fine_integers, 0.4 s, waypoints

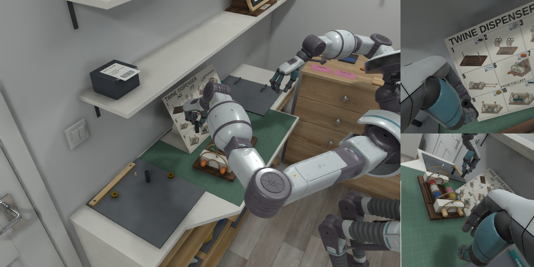R 625 -2 213, 7 16 -98, 41 89 18, 28, tips 21 34 153, 30 82 155, 6 82 154. L 741 471 189, 7 -15 -99, -93 -35 -1, 4, tips 21 -41 153, 24 -75 155, 9 -56 79. Base. Camera -92 1229 1034, 57 -53 -63, -69 -73 -1
62455,-208,21322,6641,30245,2682,2797,2142,3393,15330,2995,8231,15497,599,8230,15412,74068,47129,18896,25053,-17306,2200,449,2145,-4052,15294,2372,-7462,15516,909,-5620,7885,0,0,0

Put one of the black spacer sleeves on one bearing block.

62445,-202,21335,6641,30234,2688,2763,2154,3387,15332,2962,8284,15496,598,8234,15409,69926,32835,21791,24793,-17496,2035,0,2340,-4993,15047,2482,-6543,15261,909,-5628,7883,-6,3,1
